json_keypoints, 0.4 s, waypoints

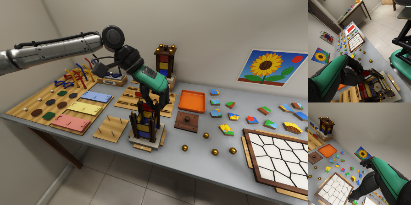R 408 -364 418, 1 0 -100, 100 -1 1, 96, tips 15 -12 123, 21 106 124, 4 106 125, -13 107 122, -28 104 102. L 442 60 175, 0 -1 -100, 12 99 -1, 0, tips 15 -40 124, 24 -54 125, 6 -55 125, -11 -42 56, -22 -42 51. Base. Head 9 33. Camera 162 13 460, 72 13 -68, 15 -99 -3
{"right": {"points": [407.5, -364.0, 537.9, 350.2, -363.3, 417.6, 466.2, -364.4, 418.3], "thumb": [14.9, -12.0, 123.1], "index": [21.1, 105.7, 124.2], "middle": [4.0, 106.3, 125.3], "ring": [-12.5, 106.7, 121.6], "little": [-28.1, 104.4, 102.2]}, "left": {"points": [441.3, 61.0, 294.8, 442.8, 69.6, 174.7, 440.3, 49.8, 174.9], "thumb": [14.8, -39.7, 124.1], "index": [24.1, -53.9, 125.3], "middle": [6.0, -54.6, 125.2], "ring": [-10.5, -42.3, 56.1], "little": [-21.9, -41.6, 51.3]}, "base": [0.0, 0.0, 0.000], "head": [0.151, 0.581]}

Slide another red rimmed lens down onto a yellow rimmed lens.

{"left": {"points": [441.3, 63.0, 274.6, 442.8, 71.7, 154.5, 440.4, 51.8, 154.7], "thumb": [15.8, -46.6, 122.1], "index": [23.1, -49.9, 124.3], "middle": [6.0, -50.6, 123.2], "ring": [-10.5, -43.3, 56.1], "little": [-21.4, -41.1, 51.5]}, "base": [0.1, 0.1, 0.000]}
